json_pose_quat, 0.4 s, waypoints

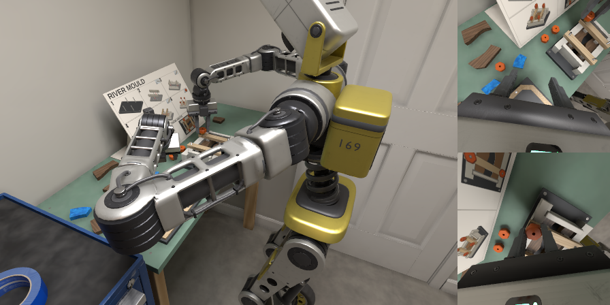R 473 -136 80, 0 0 -100, -71 -71 0, 30. L 427 156 135, 38 -45 -81, -77 -64 0, 65. Base. Camera -71 671 614, 39 -74 -55, -88 -48 2
{"right": {"position": [0.473, -0.136, 0.080], "rotation": [0.001, -0.924, 0.383, -0.001], "gripper": 0.030}, "left": {"position": [0.427, 0.156, 0.135], "rotation": [0.132, 0.860, -0.405, 0.280], "gripper": 0.065}, "base": [0.000, 0.000, 0.000]}

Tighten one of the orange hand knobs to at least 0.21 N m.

{"right": {"rotation": [0.000, -0.688, 0.726, -0.001], "gripper": 0.000}}
